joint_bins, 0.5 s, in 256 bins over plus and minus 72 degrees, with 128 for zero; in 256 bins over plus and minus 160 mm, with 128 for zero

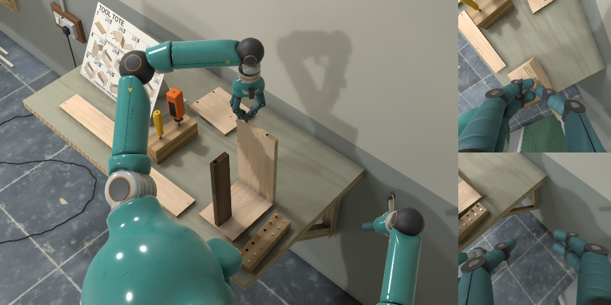R joints 77 47 -47 80 -90 76 -110, 586 -94 214, 22 49 -85, 91 -42 -1, 60, tips 0 -39 146, 12 38 147, -12 38 147. L joints 132 82 -109 93 -61 96 13, 431 345 354, -2 5 -100, 94 -33 -4, 0, tips 0 9 145, 12 -8 147, -12 -5 146. Torso joints 486. Base. Camera -202 -713 1605, 31 58 -76, 86 -50 -3

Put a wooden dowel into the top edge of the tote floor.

128 128 128 128 128 128 128 122 128 128 128 128 128 128 128 128 128 127 128 128 129 127 126 129 0 128 128 128 128 128 128 128 128 128 128 128 128 128
